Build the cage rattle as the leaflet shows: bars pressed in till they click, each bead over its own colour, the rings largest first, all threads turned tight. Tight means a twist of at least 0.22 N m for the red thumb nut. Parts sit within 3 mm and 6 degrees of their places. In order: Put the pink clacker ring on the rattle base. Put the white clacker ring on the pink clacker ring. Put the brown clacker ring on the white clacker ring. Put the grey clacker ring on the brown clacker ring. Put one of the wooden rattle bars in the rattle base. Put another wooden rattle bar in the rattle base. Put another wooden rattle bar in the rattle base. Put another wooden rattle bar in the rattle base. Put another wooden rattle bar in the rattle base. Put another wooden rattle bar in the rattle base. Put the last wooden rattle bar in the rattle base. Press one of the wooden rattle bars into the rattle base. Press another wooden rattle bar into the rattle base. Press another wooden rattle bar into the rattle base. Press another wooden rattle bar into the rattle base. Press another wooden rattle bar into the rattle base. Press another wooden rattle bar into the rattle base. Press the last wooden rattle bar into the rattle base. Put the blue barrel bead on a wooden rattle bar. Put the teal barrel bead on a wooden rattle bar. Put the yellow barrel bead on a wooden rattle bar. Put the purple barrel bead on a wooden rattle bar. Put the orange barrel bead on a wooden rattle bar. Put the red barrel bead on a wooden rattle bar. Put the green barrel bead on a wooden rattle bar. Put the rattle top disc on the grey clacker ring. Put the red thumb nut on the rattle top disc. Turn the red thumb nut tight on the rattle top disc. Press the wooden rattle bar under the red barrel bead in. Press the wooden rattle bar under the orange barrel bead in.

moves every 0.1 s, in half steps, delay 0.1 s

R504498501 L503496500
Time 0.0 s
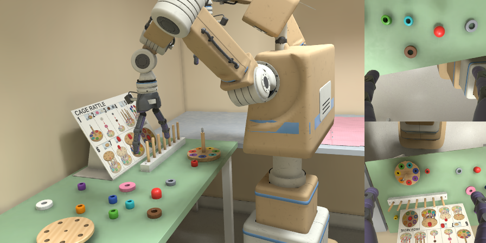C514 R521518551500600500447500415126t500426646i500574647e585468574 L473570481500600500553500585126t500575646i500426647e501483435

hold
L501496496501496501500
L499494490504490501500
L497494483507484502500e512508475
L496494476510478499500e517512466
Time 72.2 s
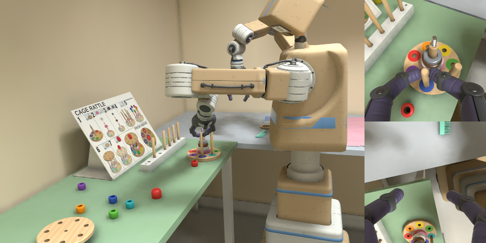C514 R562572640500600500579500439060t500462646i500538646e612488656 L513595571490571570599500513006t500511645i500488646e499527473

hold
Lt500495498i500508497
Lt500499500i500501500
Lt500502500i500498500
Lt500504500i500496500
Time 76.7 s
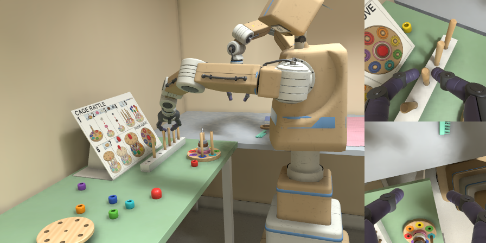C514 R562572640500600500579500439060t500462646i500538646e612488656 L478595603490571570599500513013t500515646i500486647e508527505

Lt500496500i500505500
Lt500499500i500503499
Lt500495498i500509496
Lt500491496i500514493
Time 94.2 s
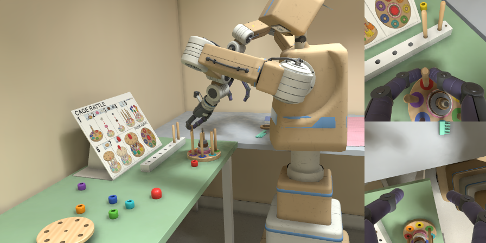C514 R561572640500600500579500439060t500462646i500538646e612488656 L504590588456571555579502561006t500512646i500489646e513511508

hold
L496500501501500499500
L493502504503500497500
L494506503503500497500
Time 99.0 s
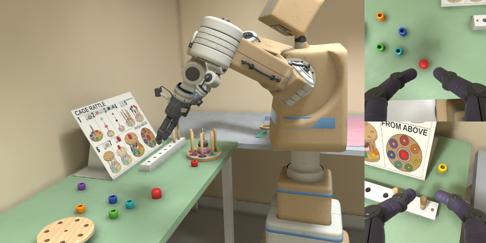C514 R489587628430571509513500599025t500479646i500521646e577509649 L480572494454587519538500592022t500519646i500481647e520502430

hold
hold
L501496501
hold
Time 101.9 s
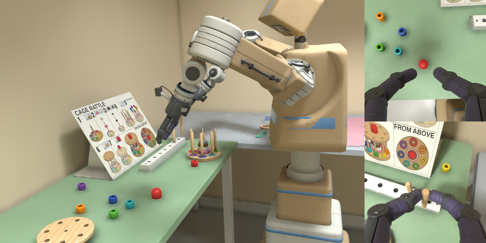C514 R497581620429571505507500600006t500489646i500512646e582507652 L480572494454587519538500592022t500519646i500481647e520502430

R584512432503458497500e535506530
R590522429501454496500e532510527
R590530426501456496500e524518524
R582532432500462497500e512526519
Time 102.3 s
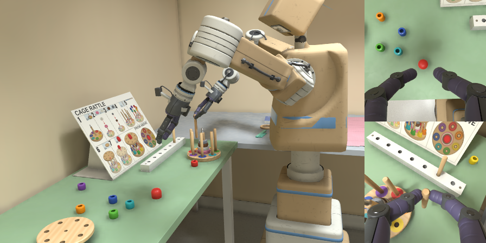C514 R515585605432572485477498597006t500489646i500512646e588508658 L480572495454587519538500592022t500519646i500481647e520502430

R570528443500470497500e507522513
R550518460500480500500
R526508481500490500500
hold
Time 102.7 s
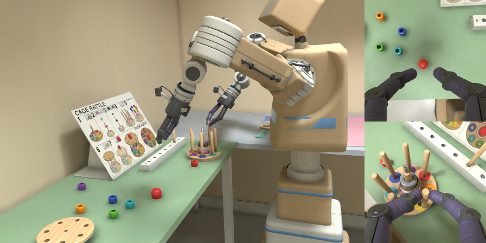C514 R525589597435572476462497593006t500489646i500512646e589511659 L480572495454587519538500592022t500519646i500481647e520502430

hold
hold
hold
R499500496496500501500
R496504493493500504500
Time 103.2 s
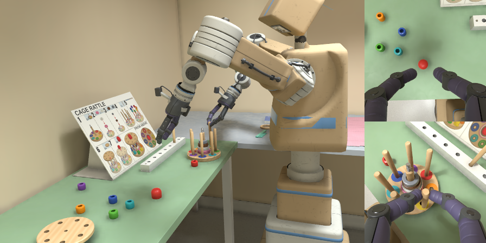C514 R525589596435572475462498592006t500489646i500512646e589512660 L480572495454587519538500592022t500519646i500481647e520502430

R497508494
R500510500
R501510499
R503512500
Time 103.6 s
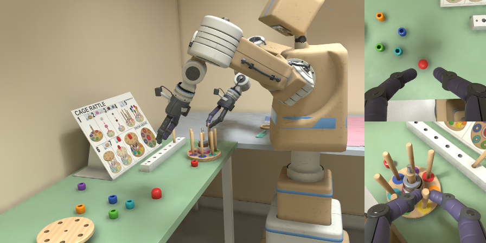C514 R524592596434570473462500592006t500489646i500512646e589516661 L480572495454587519538500592022t500519646i500481647e520502430

R503512500
R501510501
R501504501
hold
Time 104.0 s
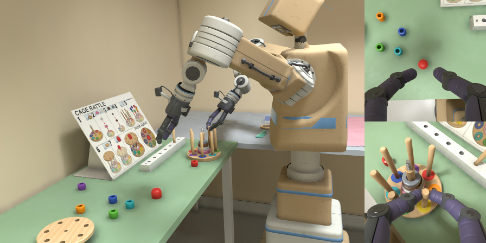C514 R524594596434570473462500592006t500489646i500512646e589518661 L480572495454587519538500592022t500519646i500481647e520502430

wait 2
Rt500508497i500488496
Rt500503499i500496499
Rt500499500i500501500
Rt500497500i500503500
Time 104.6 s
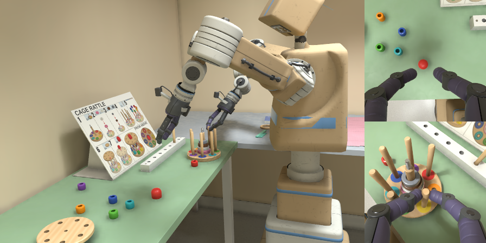C514 R524594596434570473462500592008t500488646i500513647e589518661 L480572495454587519538500592022t500519646i500481647e520502430

Rt500495500i500505500
R501498499t500493500i500506500
Ri500504500
hold
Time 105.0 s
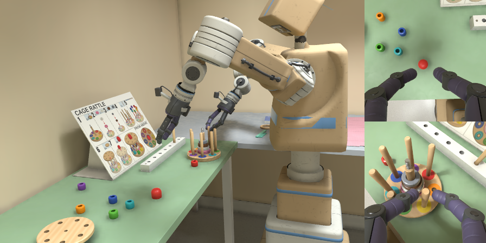C514 R524594595434570473462500592021t500481646i500519647e589518661 L480572495454587519538500592022t500519646i500481647e520502430

R503492500
R499460501
R489426508499502501500
R459420523500508500500
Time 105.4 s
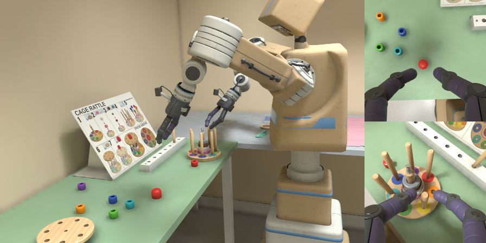C514 R523587596434570473462500593022t500480646i500519647e591513661 L480572495454587519538500592022t500519646i500481647e520502430

R424436540500514500500t500498500i500502500e495456480
R399462551500518500500e476476476
R392486558500522500500
R395504558500526500500
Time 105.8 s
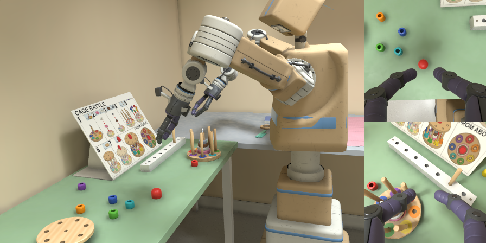C514 R503579606432571481474500596026t500478646i500521647e587507656 L480572495454587519538500592022t500519646i500481647e520502430

R397516555500526500500
R417534544501518501500
R442546532501510501500
R471534519
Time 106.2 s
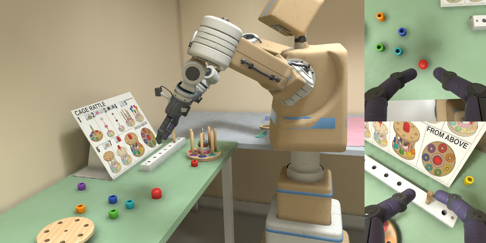C514 R485585616430571490487501599026t500478646i500521647e577513651 L480572494454587519538500592022t500519646i500481647e520502430

R493512507
hold
hold
hold
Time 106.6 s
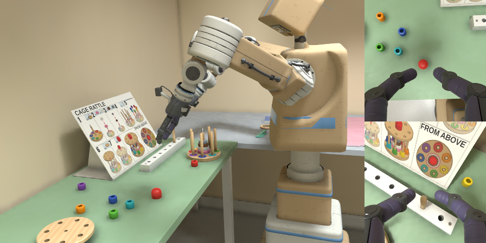C514 R484587617430571491487500599026t500478646i500521647e577515651 L480572494454586519538500592022t500519646i500481647e520502430

hold
hold
R503500500
hold
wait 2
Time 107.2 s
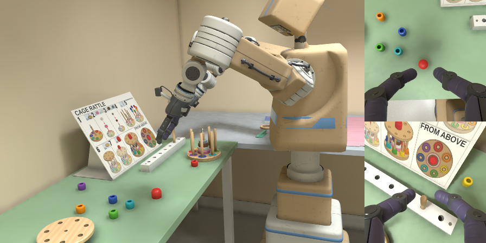C514 R484587617430571491487500599026t500478646i500521647e576515651 L480572494454587519538500592022t500519646i500481647e520502430

R503514497
R503530497
R503536497
R503530500
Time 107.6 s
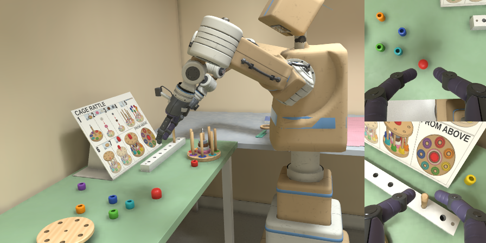C514 R484593616430571491487500599026t500478646i500521647e575518651 L480572494454587519538500592022t500519646i500481647e520502430

R503520500
R503506500
hold
hold
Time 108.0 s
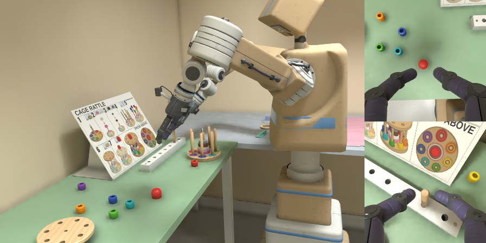C514 R484595616430571491487500599026t500478646i500521647e575520651 L480572494454586519538500592022t500519646i500481647e520502430

hold
Rt500505500i500495500
hold
Rt500505500i500495500
Rt500505500i500495500
Rt500505500i500495500
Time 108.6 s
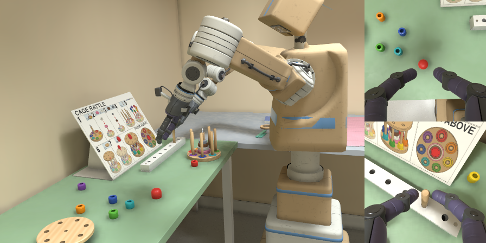C514 R484595616430571491487500599015t500484646i500516647e575520651 L480572494454587519538500592022t500519646i500481647e520502430

Rt500505500i500495500
Rt500505500i500494500
Rt500503498i500494497
Rt500507496i500488494
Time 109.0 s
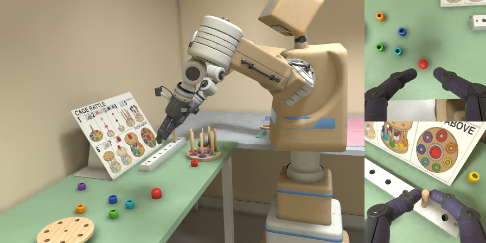C514 R484595616430571491487500599008t500488647i500513648e575520651 L480572494454587519538500592022t500519646i500481647e520502430

Rt500510494i500483491
R503492500i500485493
R503466500t500510496i500485493
R506440497
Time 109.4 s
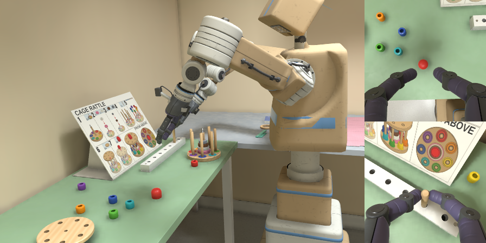C514 R484595616430571491487500599006t500488645i500511646e575519651 L480572495454587519538500592022t500519646i500481647e520502430

R520430489e514452497
R538440479
R560466464
R577496453501500499500
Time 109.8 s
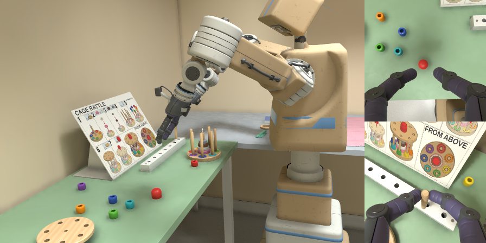C514 R489582613429570491487500599006t500488645i500511646e579510651 L480572494454587519538500592022t500519646i500481647e520502430

R588518445504500499500
R591528442
R587532446e479496478
R570530457501500499500e475496474
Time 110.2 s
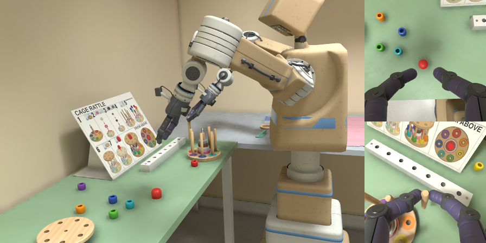C514 R507586601430571492487498599006t500488645i500511646e578508649 L480572494454587519538500592022t500519646i500481647e520502430

R541518474e480498480
Re492500491
hold
hold
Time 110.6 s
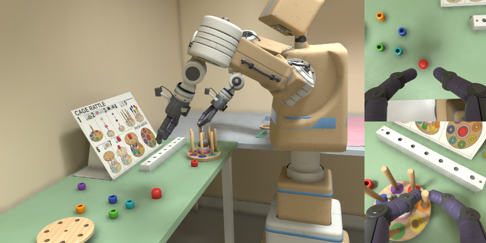C514 R514590597430571493487498599006t500488645i500511646e575508647 L480572494454587519538500592022t500519646i500481647e520502430

R497500500499500501500
R494506500496500501500
R496510501496500501500
R500510503
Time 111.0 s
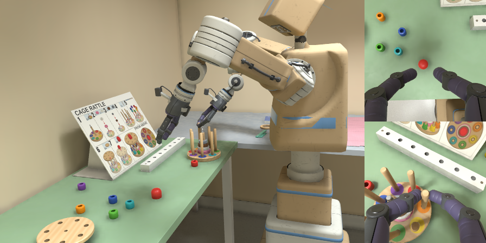C514 R513591597430571491487499599006t500488645i500511646e575510648 L480572494454587519538500592022t500519646i500481647e520502430

R503510500
R503512500
R503512500
R503510500
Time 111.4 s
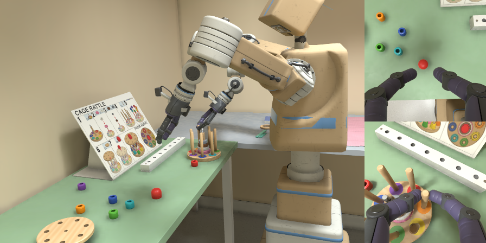C514 R512594597430571491487500599006t500488645i500511646e575513649 L480572494454587519538500592022t500519646i500481647e520502430

hold
hold
R503500500
hold
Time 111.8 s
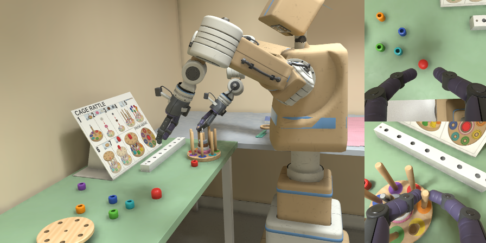C514 R512595597429570491487500599006t500488645i500511646e575514649 L480572494454586519538500592022t500519646i500481647e520502430

Rt500508497i500489495
Rt500503499i500496499
Rt500499500i500501500
Rt500497500i500503500
Rt500495500i500504500
Rt500494500i500506500
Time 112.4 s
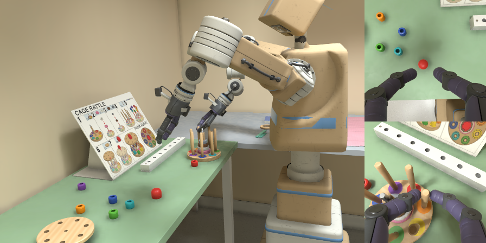C514 R512595597430570491487500599013t500485646i500515646e575514649 L480572494454587519538500592022t500519646i500481647e520502430

hold
Ri500503500
R503492500
R503464500
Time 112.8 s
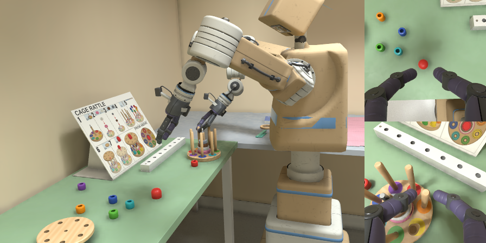C514 R512595597430570491487500599022t500481646i500519646e575513649 L480572494454587519538500592022t500519646i500481647e520502430

R501436501497502497500
R499434501489508483500
R497448503478516466500
R496462504465526444500e511462489
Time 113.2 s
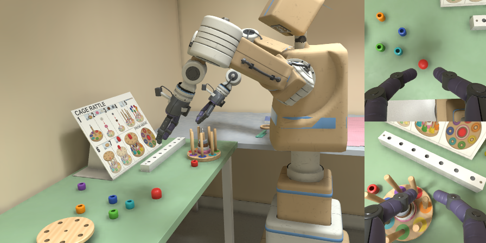C514 R512583597438578489493509599022t500480646i500519646e579503648 L480572494454586519538500592022t500519646i500481647e520502430

R494470506456534429500
R493470504450536420500
R496474504452534424500
R499482501470522451500
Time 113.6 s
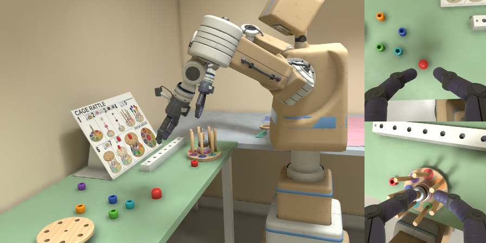C514 R511578598479593471529535589022t500480646i500519646e576502643 L480572494454586519538500592022t500519646i500481647e519501430

hold
R506496500
R506498500500500500500
hold
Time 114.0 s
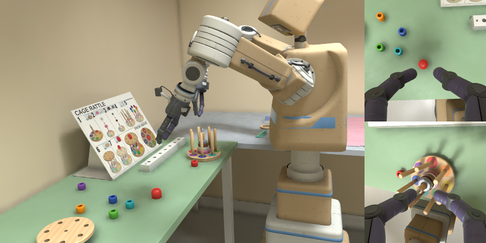C514 R512577597486593466536536586022t500480646i500519646e574502642 L480572494454586519538500592022t500519646i500481647e520501430

hold
Rt500509502i500498502
Rt500526501i500496506
Rt500545493i500492508
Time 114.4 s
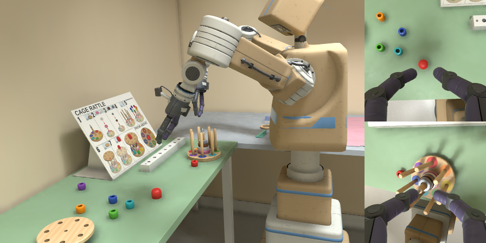C514 R511577597486593466536536586011t500491648i500519649e574502642 L480572494454587519538500592022t500519646i500481647e520502430

Rt500547485i500495507
Rt500534484i500493502
Rt500523485i500489499
Rt500510493i500486499
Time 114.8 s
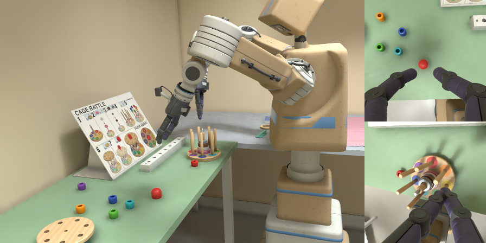C514 R511577597486593466536536586000t500522644i500531657e574502642 L480572494454587519538500592022t500519646i500481647e520502430

Rt500507494i500483497
Rt500497499i500472484
Rt500488500i500477466
Rt500482501i500484458
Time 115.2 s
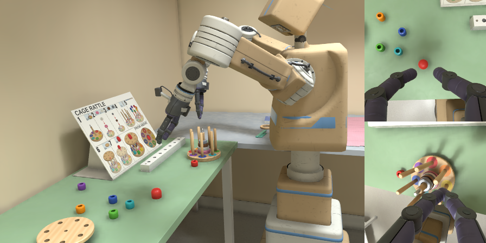C514 R511577597486593466536536586000t500516644i500524649e574502642 L480572494454587519538500592022t500519646i500481647e520502430

Rt500485501i500488461
Rt500494499i500494477
Rt500495500
Rt500498499i500501496
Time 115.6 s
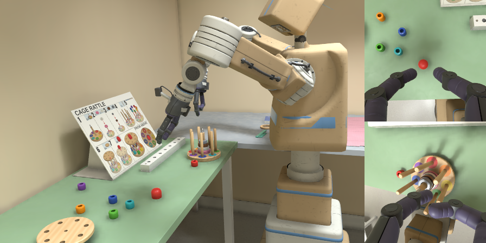C514 R511577597486593466536536586000t500502645i500513613e574502642 L480572494454587519538500592022t500519646i500481647e520502430

R503500500t500497501
R503516500
R503536500i500499499
R504548501
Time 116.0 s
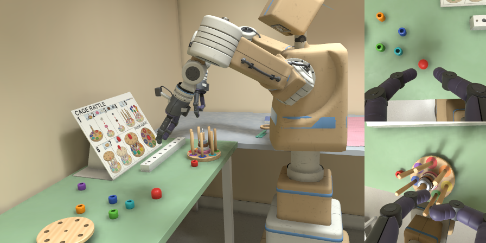C514 R511581597486593466536536586000t500499645i500512609e573505642 L480572494454586519538500592022t500519646i500481647e520502430

R504546501i500499499
R506534500t500501501i500499499
R503520500
R503514500
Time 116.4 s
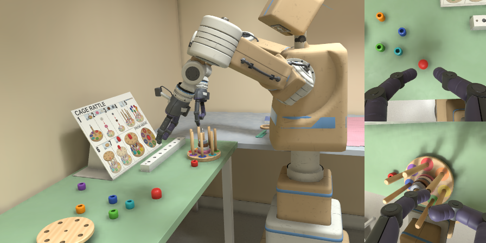C514 R511589597486593466536536586000t500500646i500511608e572509643 L480572494454587519538500592022t500519646i500481647e520502430

R504516501
hold
hold
hold
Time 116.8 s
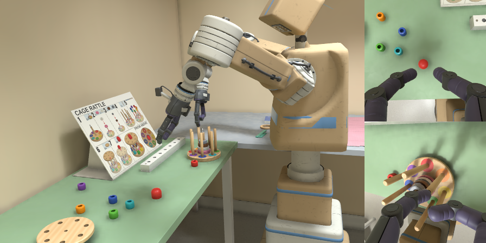C514 R511590597485593466535537586000t500500646i500511608e572510643 L480572494454586519538500592022t500519646i500481647e519501430

hold
R504500501
R501486499
R487474487
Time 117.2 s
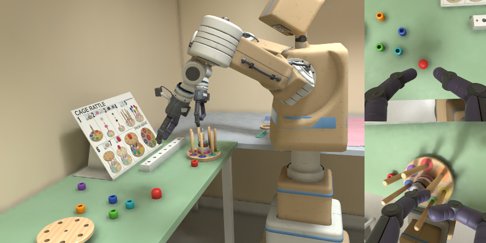C514 R511589597486593466536537586000t500500646i500511608e571509643 L480572495454587519538500592022t500519646i500481647e519502430

R474470473
R465488464
R465510464
R479520478
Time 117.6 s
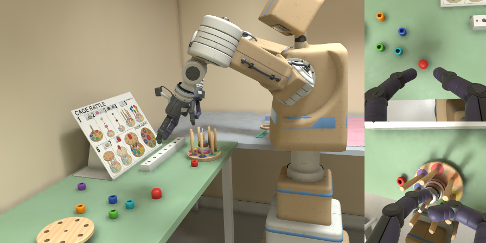C514 R504587591487593466536536586000t500500646i500511608e566509634 L480572494454586519538500592022t500519646i500481647e520501430

R493518493
R503514503
R506516503
hold
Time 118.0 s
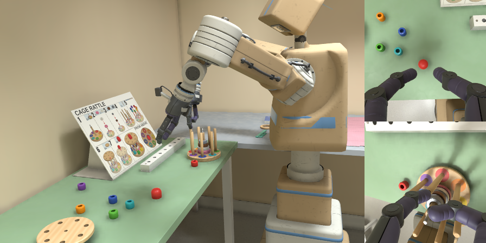C514 R503589590486593466535537586000t500500646i500511608e565510634 L480572494453586519538500592022t500519646i500481647e520501430

R504516501
hold
hold
R506500503
R506486500
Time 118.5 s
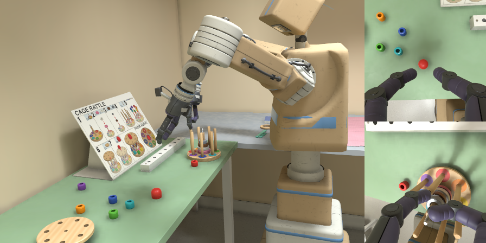C514 R503590589486593466535537586000t500500645i500511608e565511634 L480572494454586519538500592022t500519646i500481647e519501430

R506474480
R506470458
R508490448
R508512451
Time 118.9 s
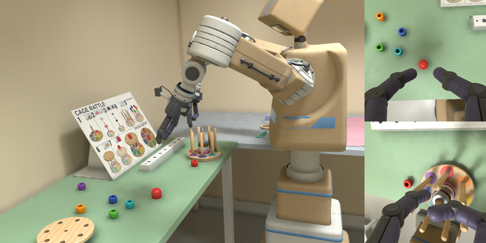C514 R503586584486593466536536586000t500500646i500511608e564508630 L480572494454587519538500592022t500519646i500481647e520501430

R505520468
R503516489
R504514501
R506516503
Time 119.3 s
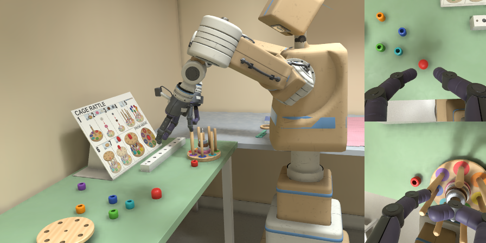C514 R504589578486593466536537586000t500500646i500511608e562510628 L480572494454587519538500592022t500519646i500481647e520501430

R506516503
hold
hold
R506500503
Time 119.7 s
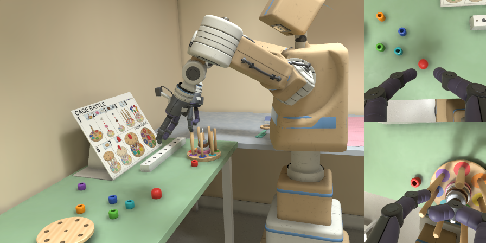C514 R504590578485593466535537586000t500500646i500511608e562511629 L480572494454586519538500592022t500519646i500481647e519501430

R507486502
R523474489
R539470476
R549490470
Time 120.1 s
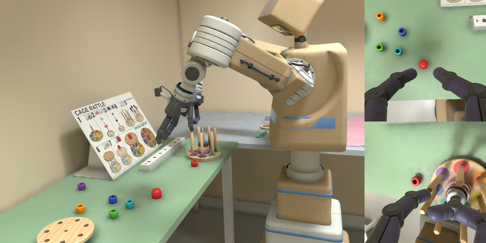C514 R506587577486593466536536586000t500500646i500511608e564508630 L480572495454587519538500592022t500519646i500481647e520501430

R546512472
R529520483
R511516494
R503514500
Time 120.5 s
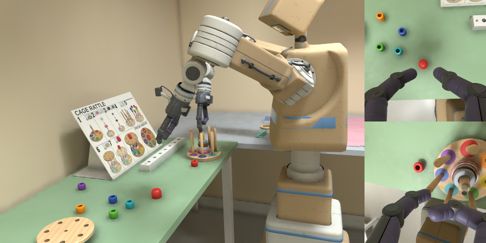C514 R513589572486593467536536586000t500500646i500511608e564510631 L480572494454587519538500592022t500519646i500481647e520501430

R504516501
hold
hold
R503514503
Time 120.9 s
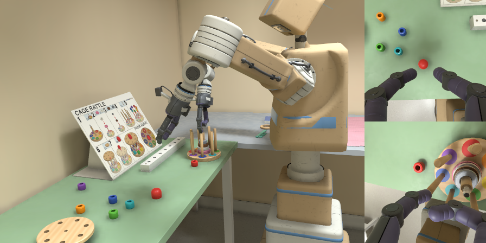C514 R513590572485593466535537586000t500501645i500511608e564510631 L480572494454586519538500592022t500519646i500481647e519501430

hold
R506512503
R506500503
R507486504
